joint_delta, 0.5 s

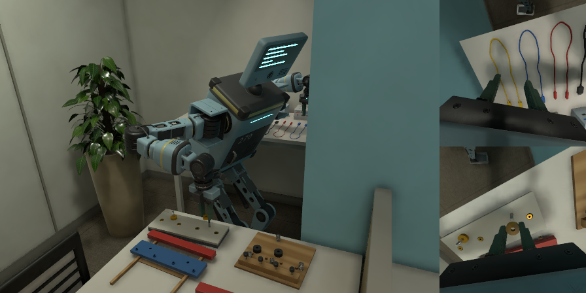R joints 108 106 -84 125 -91 81 -78, 313 -508 835, 0 1 -100, 99 13 0, 27. L joints 125 145 -75 139 -79 103 -102, 114 521 931, -1 1 -100, -99 13 1, 50. Torso joints 339. Base. Camera 1120 -1198 1547, -67 64 -38, 71 71 -5

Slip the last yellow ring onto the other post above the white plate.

R493495494512490489518488 B500500500
